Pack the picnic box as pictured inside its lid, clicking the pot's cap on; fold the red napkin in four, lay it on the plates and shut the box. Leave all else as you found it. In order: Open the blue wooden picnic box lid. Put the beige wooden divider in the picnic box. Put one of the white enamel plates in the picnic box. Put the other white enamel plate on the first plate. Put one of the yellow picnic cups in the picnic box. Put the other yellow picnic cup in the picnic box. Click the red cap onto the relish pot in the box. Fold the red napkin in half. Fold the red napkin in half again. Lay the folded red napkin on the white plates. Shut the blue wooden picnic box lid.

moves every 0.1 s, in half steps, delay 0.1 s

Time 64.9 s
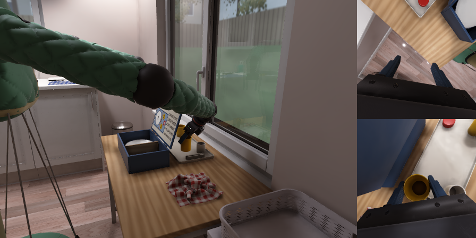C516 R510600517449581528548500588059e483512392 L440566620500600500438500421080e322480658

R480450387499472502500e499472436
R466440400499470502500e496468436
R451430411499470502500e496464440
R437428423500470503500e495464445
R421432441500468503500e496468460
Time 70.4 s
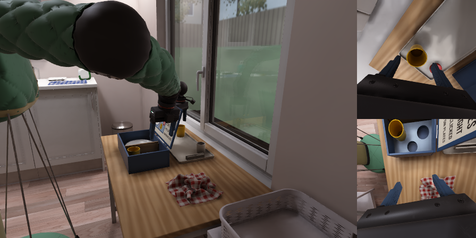C516 R488576471487598515590505544080e472485342 L507602602500600500438500421080e392499633

R562464441483556493500
R560464440483556493500
R555466443483552493500
R544472455485542494500
R529478469489530495500
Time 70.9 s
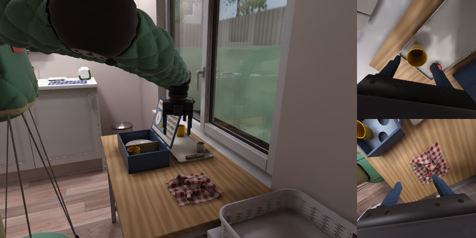C516 R504568456499600504600502496080e469479336 L507602602501600500438500421080e392499634

R516486482
R503494492498506499500
hold
R497498500
hold
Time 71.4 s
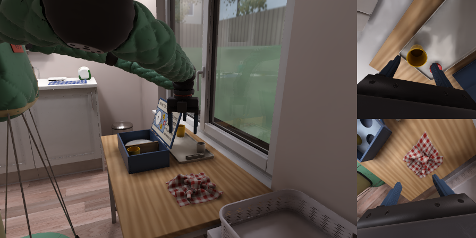C516 R507566453500600501599500486080e469478335 L507602602501600500438500421080e392499634

hold
R497498500
R496498502
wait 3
L498510499
L500526497
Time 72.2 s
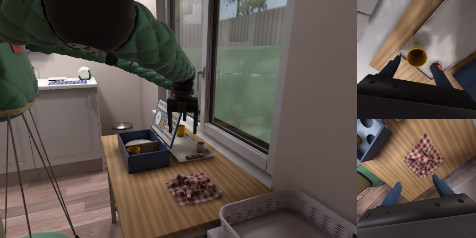C516 R507566453500600501599500486080e469478336 L507603602501600500438500421080e392500633

L500542497
L500546497
L500542497
L500530500500498500500
L498516499
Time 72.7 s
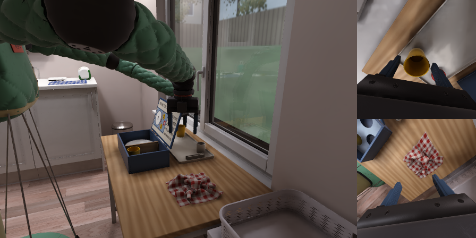C516 R507566453500600501599500486080e469478336 L508614602500600500439500421080e394506630

L498502499500500500500
hold
L497496500500500500474
hold
hold
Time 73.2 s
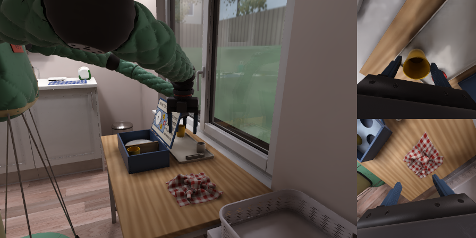C516 R507566453500600501599500486080e469478336 L507615602500600500439500421059e394507630

hold
hold
L498496499500500500494
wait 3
L498476499e516492492
Re508500513 L494454501
L475442507500498500500
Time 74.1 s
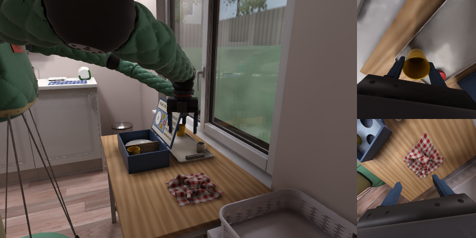C516 R507566453500600501599500486080e469478336 L507611602500600500439500421059e394503631

L446446513500494500500
L414452520500492500500
L391460518500490500500
L384462501499490502500e420478546
L389462477499490502500e433480536
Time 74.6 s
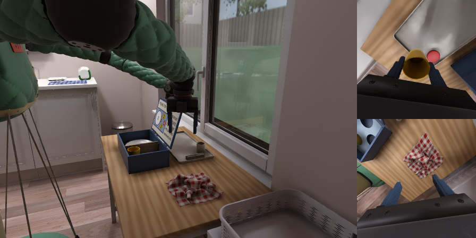C516 R507566453500600501599500486080e469478336 L486599605501600500445500417059e374496644

L394460456499492502500e440482529
L395462440499492502500e447484523
L402462428499492502500
L406464421499492502500
L417468414499492502500
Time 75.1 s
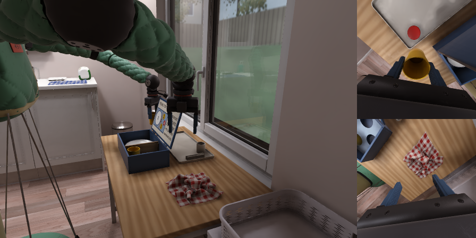C516 R507566453500600501599500486080e469478336 L460590590501600500451500413059e358491651

L429472403499492502500
L450476391500490500500e536504487
L472484381500486500500
L498494378499484502500
L518502378499482502500
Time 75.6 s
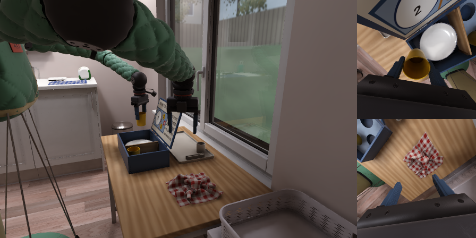C516 R507566453500600500599500486080e469478336 L450585562500600500461500408059e365493649

L540508386500482500500e613530445
L552512390500482500500
L558514394500482500500
L559516397500482500500
L560516395500484497500e603532421
